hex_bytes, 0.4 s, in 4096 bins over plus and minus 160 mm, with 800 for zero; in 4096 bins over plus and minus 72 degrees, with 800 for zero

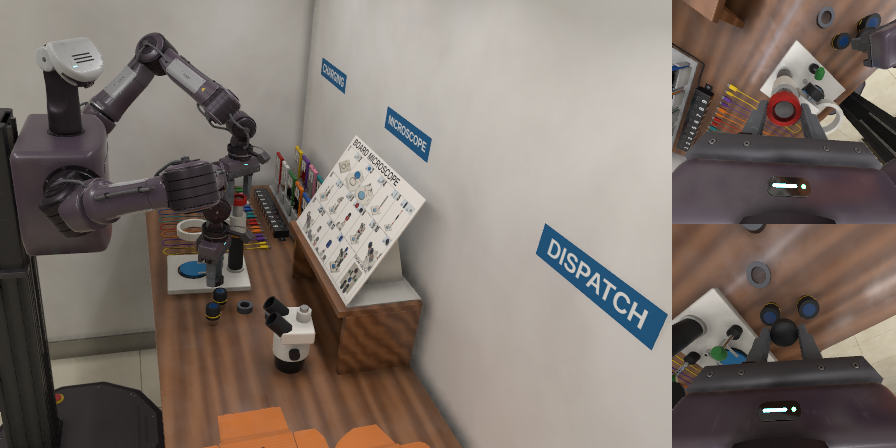R -224 830 1271, 0 100 0, -19 0 -98, 39. L -197 685 1467, 0 100 0, -66 1 -75, 46. Base. Camera 942, 5 45 89, 99 -11 0

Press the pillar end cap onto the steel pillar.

800800800800800800C8F801801911800800800B6D800800800
